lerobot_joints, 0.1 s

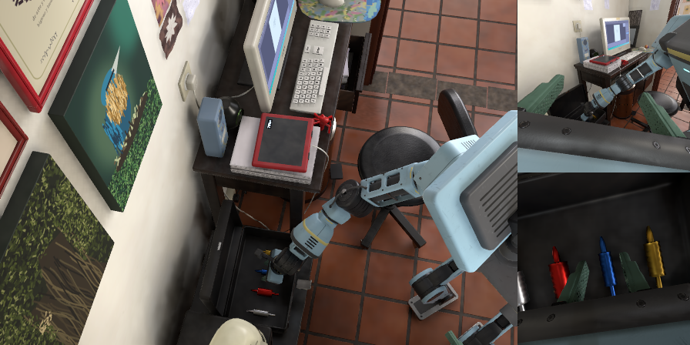R joints 69 33 -54 45 -152 48 67, 562 -479 46, 24 -34 -91, -69 -72 8, 46. L joints 78 21 -11 119 108 -77 139, 442 67 681, -11 -99 -7, -96 12 -27, 110. Torso joints 249. Camera 863 117 2033, -22 -42 -88, -84 54 -5
{"right_j1.pos": 68.7, "right_j2.pos": 32.9, "right_j3.pos": -54.1, "right_j4.pos": 44.7, "right_j5.pos": -152.2, "right_j6.pos": 47.9, "right_j7.pos": 66.9, "right_grip.pos": 42, "left_j1.pos": 77.8, "left_j2.pos": 21.2, "left_j3.pos": -10.8, "left_j4.pos": 119.1, "left_j5.pos": 108.3, "left_j6.pos": -77.0, "left_j7.pos": 139.0, "left_grip.pos": 100, "t1.pos": 249.2}

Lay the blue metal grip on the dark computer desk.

{"right_j1.pos": 67.4, "right_j2.pos": 32.0, "right_j3.pos": -53.5, "right_j4.pos": 41.9, "right_j5.pos": -153.5, "right_j6.pos": 41.7, "right_j7.pos": 68.4, "right_grip.pos": 42, "left_j1.pos": 77.8, "left_j2.pos": 21.2, "left_j3.pos": -10.8, "left_j4.pos": 119.1, "left_j5.pos": 108.3, "left_j6.pos": -77.0, "left_j7.pos": 139.0, "left_grip.pos": 100, "t1.pos": 249.2}
